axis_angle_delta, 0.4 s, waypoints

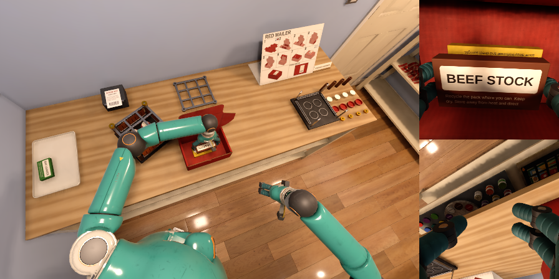R 423 -217 230, 31 8 -95, -26 97 0, 46, tips 0 -32 145, 12 32 147, -12 32 147. L 552 109 72, 0 -1 -100, -68 74 -1, 104, tips 0 62 146, 12 -59 147, -12 -59 147. Base. Camera 191 20 974, 40 8 -91, 38 -92 8

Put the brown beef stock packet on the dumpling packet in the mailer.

right position: 0.0 -0.1 0.0; rotation: -0.56 0.24 0.79 0.2; gripper: 4.6; thumb: 0.0 0.0 0.0; index: 0.0 0.0 0.0; middle: 0.0 0.0 0.0
left position: 0.2 0.1 -3.4; rotation: -0.27 -0.89 0.36 0.1; gripper: 8.9; thumb: 0.0 -0.2 0.0; index: 0.0 0.2 0.0; middle: 0.0 0.2 0.0
base: 0.0 0.0 0.0
